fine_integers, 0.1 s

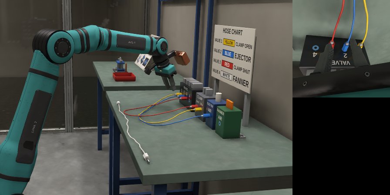R 589 673 105, 31 29 -91, -69 73 -1, 35. Camera 681 -1098 463, -12 97 -23, 99 12 3
58931,67338,10549,-10135,25340,2149,3459

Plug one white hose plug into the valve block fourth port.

55013,66688,10787,-12864,24159,2829,3759
